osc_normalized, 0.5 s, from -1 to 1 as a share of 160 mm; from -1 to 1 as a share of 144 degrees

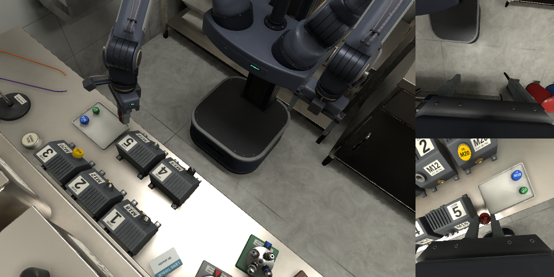R 646 -105 100, 21 -1 -98, -33 -94 -6, 24. L 316 325 164, 0 0 -100, 0 100 0, 110. Camera 893 351 840, -42 -26 -87, -64 77 8

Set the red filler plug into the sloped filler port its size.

[-0.198, 0.379, 0.117, -0.150, -0.129, 0.337, 1.00, 0.000, 0.000, 0.000, 0.000, 0.000, 0.000, -1.00]
